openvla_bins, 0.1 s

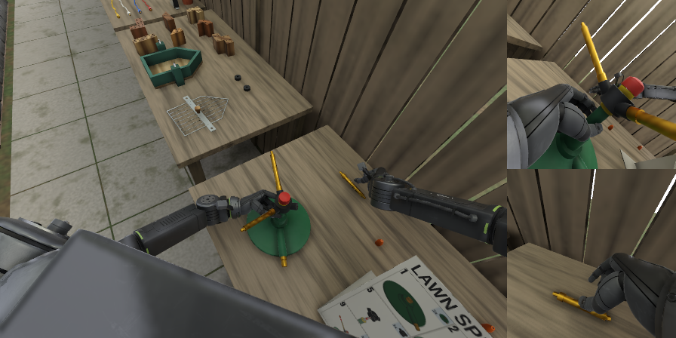R 355 26 750, -26 11 96, 86 -43 28, 18, tips 12 18 104, 12 60 106, 5 37 62, -8 34 55, -18 32 50. L 75 117 642, 86 44 -25, -51 72 -47, 16, tips 13 -25 104, 19 -54 105, 5 -54 105, -9 -36 47, -18 -35 43. Base. Camera 699, 0 -56 -83

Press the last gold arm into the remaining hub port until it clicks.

128 128 128 128 128 128 57 128 128 128 128 128 128 128 128 128 128 128 128 128 128 128 128 128 128 128 128 128 3 128 128 128 128 128 128 128 128 128 128 128 128 128 128 128 128 128 128
